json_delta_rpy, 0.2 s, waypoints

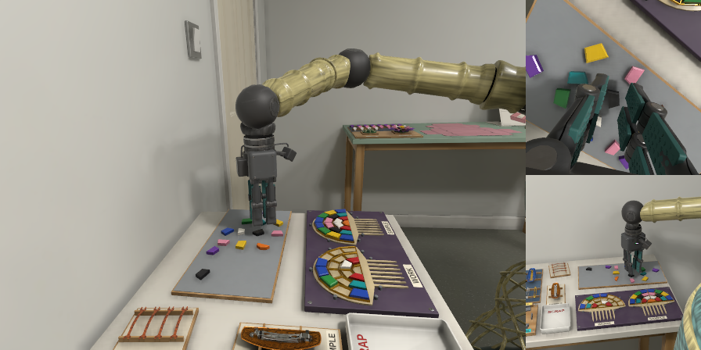R 798 108 55, 0 0 -100, -33 94 0, 24. Camera 689 742 338, 16 -94 -29, -99 -15 -4

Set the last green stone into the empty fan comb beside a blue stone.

{"arm": {"position": {"x": 43.0, "y": -31.3, "z": -8.3}, "rotation": {"roll": 0.0, "pitch": 0.0, "yaw": -0.5}}}
